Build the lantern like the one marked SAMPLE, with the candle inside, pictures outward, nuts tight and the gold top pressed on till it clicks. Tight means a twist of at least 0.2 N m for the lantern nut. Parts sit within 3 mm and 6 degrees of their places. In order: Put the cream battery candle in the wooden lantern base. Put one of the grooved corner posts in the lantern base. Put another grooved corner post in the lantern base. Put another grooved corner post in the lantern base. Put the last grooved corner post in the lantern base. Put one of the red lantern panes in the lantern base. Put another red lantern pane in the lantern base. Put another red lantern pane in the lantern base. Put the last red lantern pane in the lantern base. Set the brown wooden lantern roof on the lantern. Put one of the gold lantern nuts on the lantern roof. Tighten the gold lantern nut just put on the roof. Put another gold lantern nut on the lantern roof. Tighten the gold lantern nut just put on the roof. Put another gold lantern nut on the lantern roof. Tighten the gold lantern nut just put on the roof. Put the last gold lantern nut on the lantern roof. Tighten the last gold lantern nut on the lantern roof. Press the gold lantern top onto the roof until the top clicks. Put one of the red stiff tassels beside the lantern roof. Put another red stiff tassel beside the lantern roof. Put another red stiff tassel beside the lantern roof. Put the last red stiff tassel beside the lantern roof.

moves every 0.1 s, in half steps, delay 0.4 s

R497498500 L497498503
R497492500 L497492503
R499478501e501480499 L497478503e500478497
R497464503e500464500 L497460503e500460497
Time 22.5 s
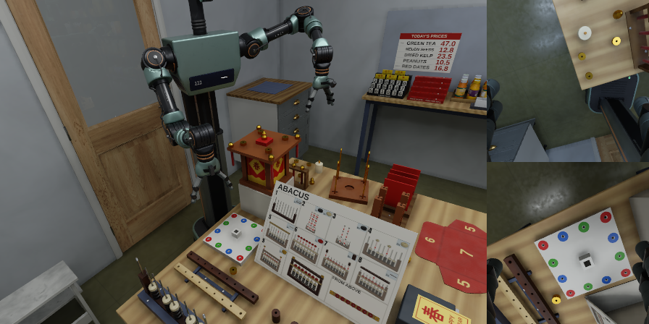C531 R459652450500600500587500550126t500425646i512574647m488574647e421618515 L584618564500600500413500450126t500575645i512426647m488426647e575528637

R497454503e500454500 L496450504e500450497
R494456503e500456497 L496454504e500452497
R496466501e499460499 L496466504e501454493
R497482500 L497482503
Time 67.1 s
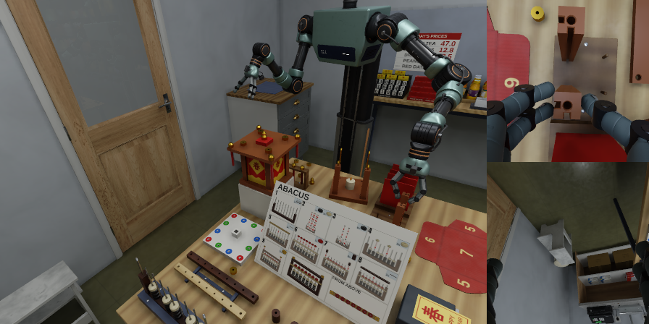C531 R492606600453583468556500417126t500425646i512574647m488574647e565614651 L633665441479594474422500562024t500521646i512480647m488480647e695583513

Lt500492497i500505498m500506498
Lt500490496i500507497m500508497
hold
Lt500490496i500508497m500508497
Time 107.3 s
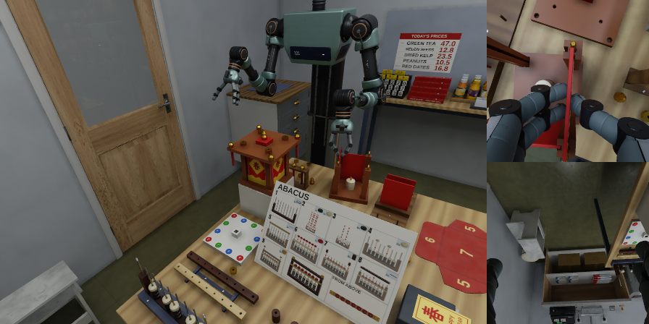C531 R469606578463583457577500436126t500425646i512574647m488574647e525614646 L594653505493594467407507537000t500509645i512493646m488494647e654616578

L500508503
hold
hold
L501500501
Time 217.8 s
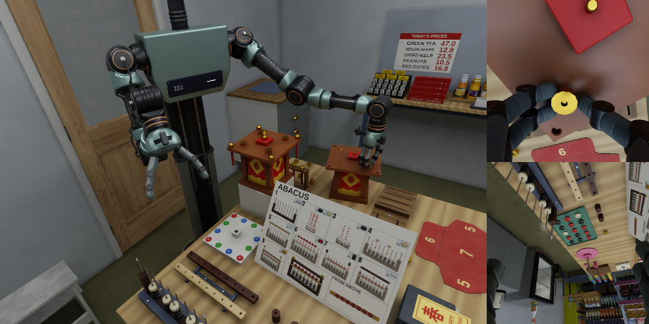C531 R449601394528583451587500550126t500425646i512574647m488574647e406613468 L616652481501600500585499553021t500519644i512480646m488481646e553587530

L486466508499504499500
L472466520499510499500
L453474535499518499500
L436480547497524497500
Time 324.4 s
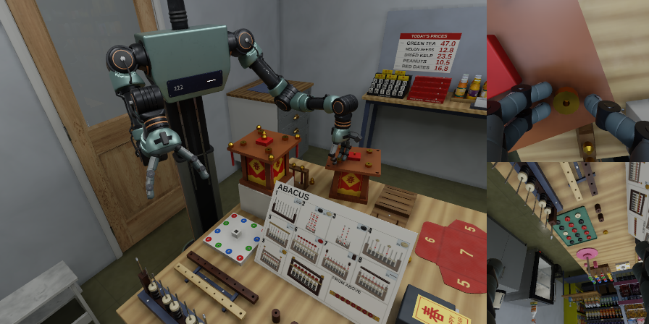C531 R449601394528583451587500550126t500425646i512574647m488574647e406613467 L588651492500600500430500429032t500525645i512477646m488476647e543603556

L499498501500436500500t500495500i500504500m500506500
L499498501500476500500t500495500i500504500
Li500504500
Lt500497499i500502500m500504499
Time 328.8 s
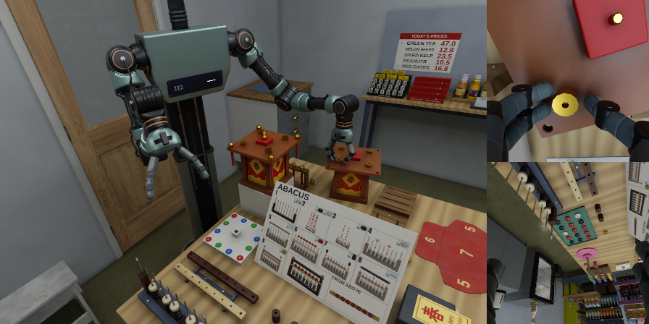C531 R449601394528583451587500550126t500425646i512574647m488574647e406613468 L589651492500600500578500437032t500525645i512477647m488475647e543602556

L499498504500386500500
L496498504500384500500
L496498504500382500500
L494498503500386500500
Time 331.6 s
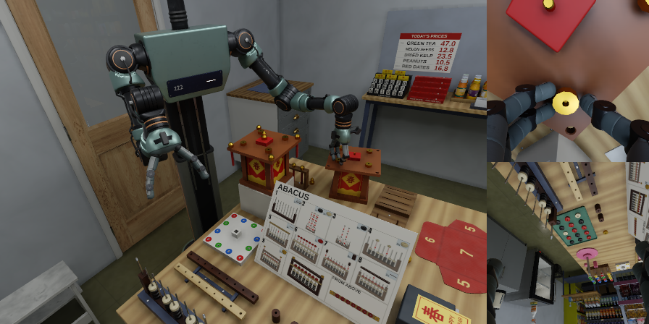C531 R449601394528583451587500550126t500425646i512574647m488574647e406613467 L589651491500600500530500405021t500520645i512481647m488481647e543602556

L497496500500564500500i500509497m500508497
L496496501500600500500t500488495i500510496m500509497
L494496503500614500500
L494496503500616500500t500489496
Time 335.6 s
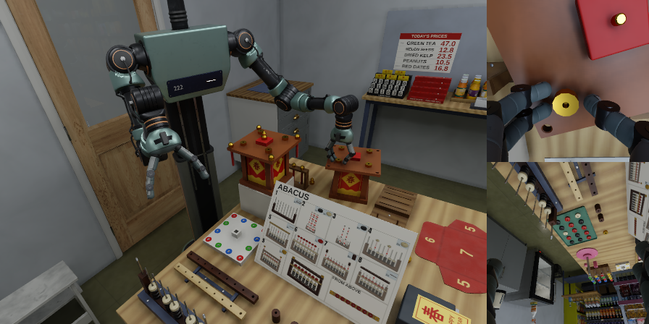C531 R449601394528583451587500550126t500425646i512574647m488574647e406613468 L589651492500600500578500438031t500524645i512476647m488476647e543602557

L496498504500384500500
L496498504500384500500
L496498504500386500500
L496496501500384500500
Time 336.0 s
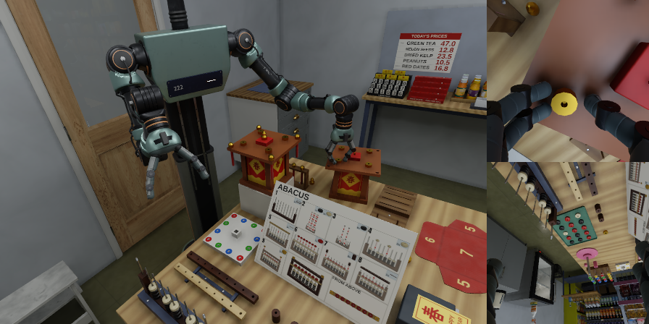C531 R449601394528583451587500550126t500425646i512574647m488574647e406613467 L589651492500600500597500526032t500525645i512476647m488476647e543602557

L496496501500384500500
L496496501499384499500
L496498501500384500500
L494498500500386500500
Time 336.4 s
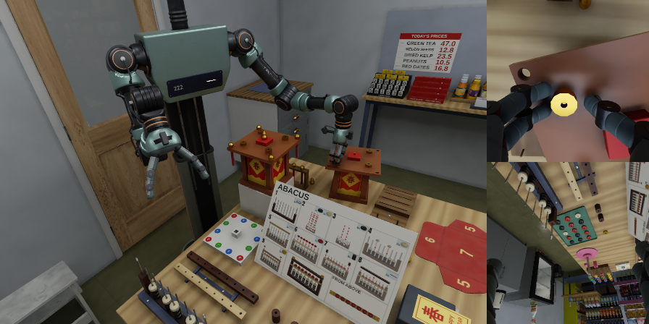C531 R449601394528583451587500550126t500425646i512574647m488574647e406613467 L589652493500600500546500589032t500525645i512476647m488476647e543602558

L494498500500384500500
L494498500500384500500
L496498499500386500500
L496496499500384500500
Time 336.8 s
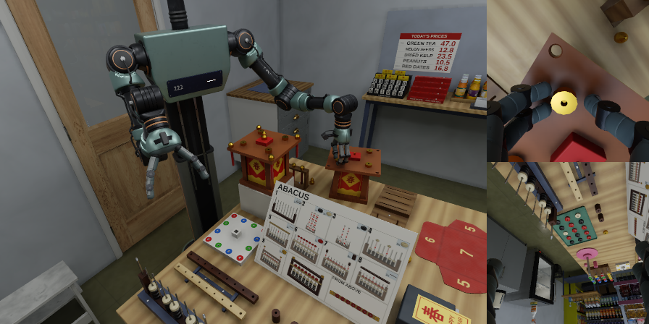C531 R449601394528583451587500550126t500425646i512574647m488574647e406613467 L588651493500600500475500597032t500525645i512476647m488476647e543602558

L499496499500386500500
L499496499500386500500
L499498499500384500500
L497498500500384500500
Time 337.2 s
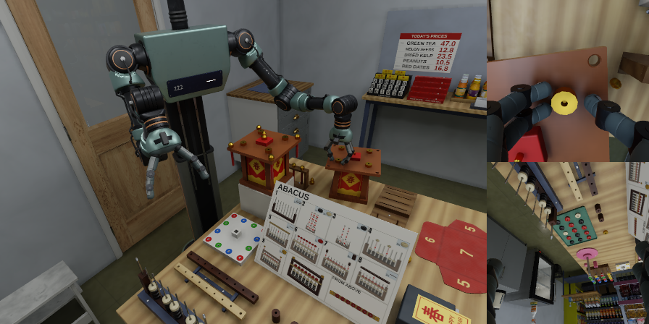C531 R449601394528583451587500550126t500425646i512574647m488574647e406613467 L588651492500600500411500546032t500525645i512476647m488476647e543603558

L499498499501386499500
L499498499501382499500
L499498499500382500500
L500498500499384499500t500496500i500504500m500504500
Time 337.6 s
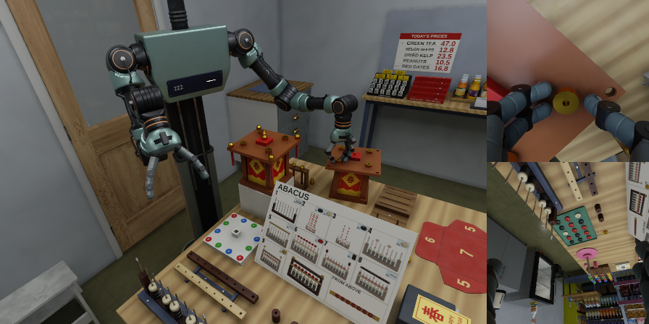C531 R449601394528583451587500550126t500425646i512574647m488574647e406613467 L588651492500600500410500457032t500525645i512476647m488476647e543603557

L501498501500386500500t500495500i500505500m500505500
L500498503500394500500t500495500i500505500m500505500
L499496501500430500500t500495500i500505500m500505500
L497498503500472500500t500495500i500505500m500505500
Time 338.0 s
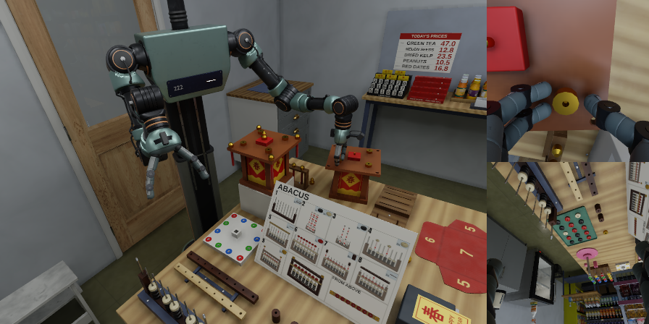C531 R449601394528583451587500550126t500425646i512574647m488574647e406613467 L588651491500600500472500404032t500525645i512476647m488476647e543603556

Lt500499500i500501500m500501500
Lt500495497i500504498m500504498
L497498500500508500500t500489495i500507497m500508497
L497498500500546500500t500488495i500509497m500509497
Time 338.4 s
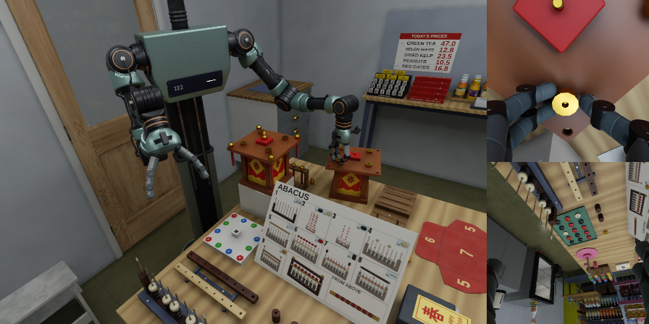C531 R449601394528583451587500550126t500425646i512574647m488574647e406613467 L589651491500600500532500405020t500519646i512482647m488482647e543602556

L496496501500588500500t500488496
L494496503499612499500i500509497
L494496503499616499500m500508497
L494496503500616500500
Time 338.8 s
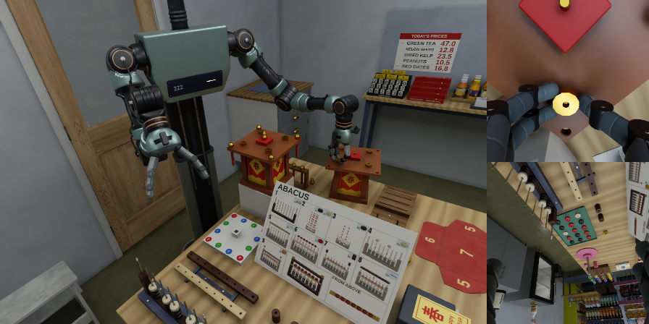C531 R449601394528583451587500550126t500425646i512574647m488574647e406613467 L589652491500600500531500405017t500518645i512483646m488483646e543602556

L494496503500616500500
L496496504500616500500
L496496504499616499500
L496496504500616500500
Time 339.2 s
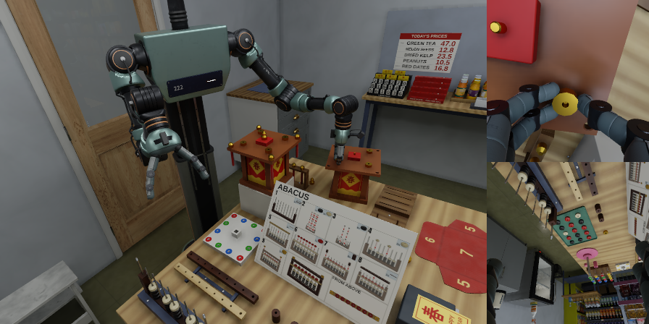C531 R449601394528583451587500550126t500425646i512574647m488574647e406613467 L588652491500600500461500408015t500516645i512484646m488484646e543603557

L497496506500616500500
L497496506500616500500
L497496506500618500500
L499496504500614500500
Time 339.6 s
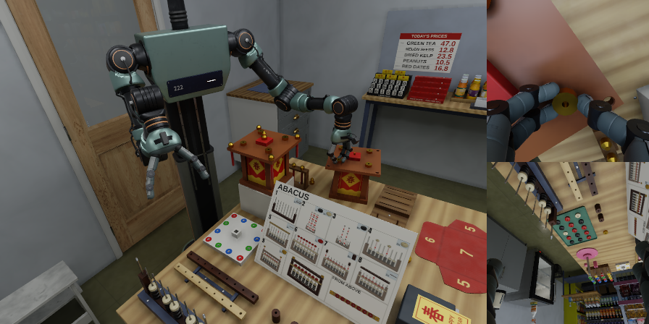C531 R449601394528583451587500550126t500425646i512574647m488574647e406613467 L588652492500600500406500466015t500516645i512484646m488484646e543603557

L499496504500616500500
L500496503500614500500
L500496503500614500500
L500496503500616500500
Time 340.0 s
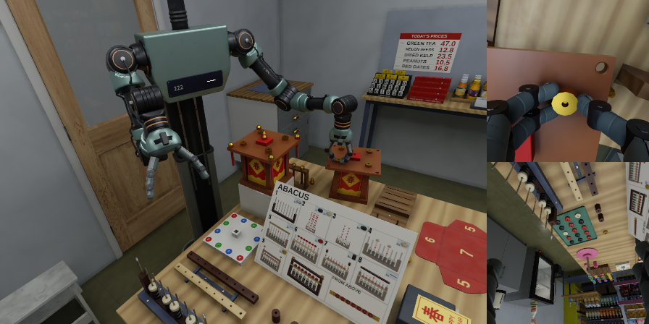C531 R449601394528583451587500550126t500425646i512574647m488574647e406613467 L588652492500600500418500557015t500516645i512483646m488484646e543603558

L500496503499616499500
L500496503499614499500
L501496501500616500500
L500496500500616500500
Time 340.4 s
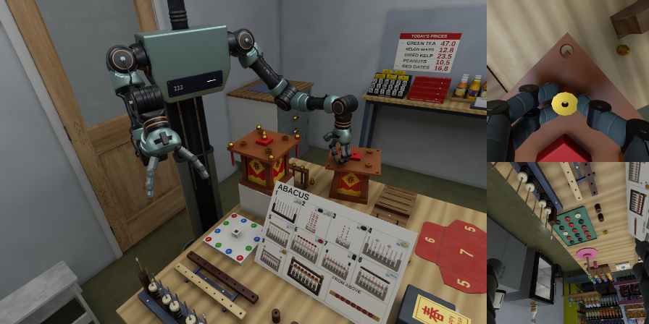C531 R449601394528583451587500550126t500425646i512574647m488574647e406613467 L588652492500600500475500597015t500516645i512483646m488484646e543602558

L500496500500614500500
L500496500500616500500
L499496499500614500500
L497496500499616499500
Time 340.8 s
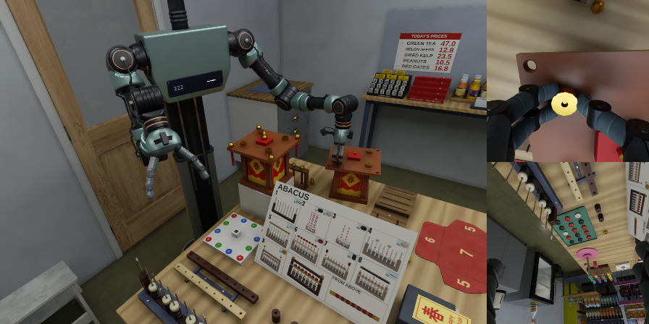C531 R449601394528583451587500550126t500425646i512574647m488574647e406613467 L589652492500600500564500577015t500516645i512483646m488484646e543602557

L497496500499614499500t500493497i500507498m500507498
L497496500500616500500t500497499i500502499m500502499
L497496500500610500500t500501500i500499500m500499500
L496496501500568500500t500502500i500498500m500498500
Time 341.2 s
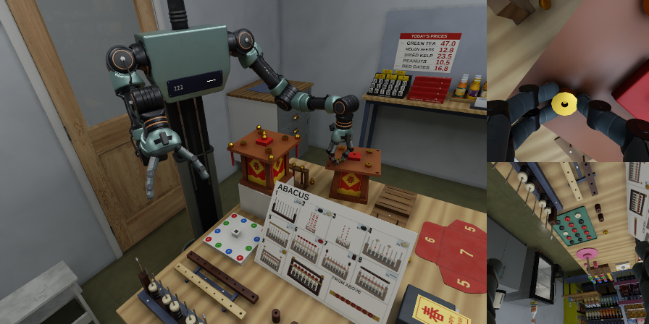C531 R449601394528583451587500550126t500425646i512574647m488574647e406613467 L589652492499600500600501505015t500516645i512483646m488484646e543602557

L496498501499528499500t500503500i500497500m500497500
Lt500504500i500496500m500496500
L499498501500500500500t500506500i500495500m500494500
Lm500496500
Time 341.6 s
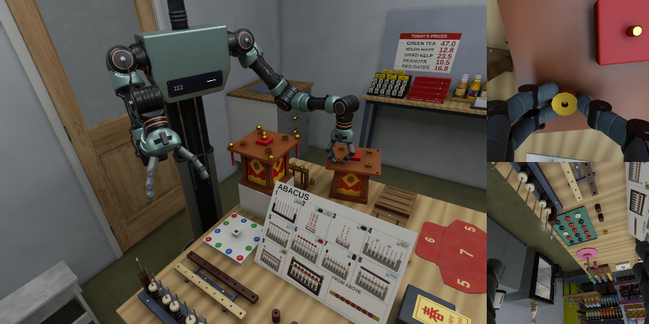C531 R449601394528583451587500550126t500425646i512574647m488574647e406613467 L589651491500600500574500433018t500517645i512482646m488482646e543602556

hold
L496498501500492500500
L497498503500454500500t500501500
L499498504500412500500
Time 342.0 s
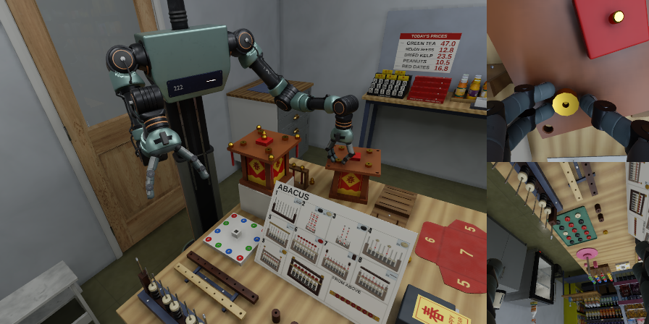C531 R449601394528582451587500550126t500425646i512574647m488574647e406613468 L589652492500600500571500429026t500521645i512479646m488478646e543602556

L499498504500390500500
L499498504500384500500
L499496504500386500500
L497496503500384500500
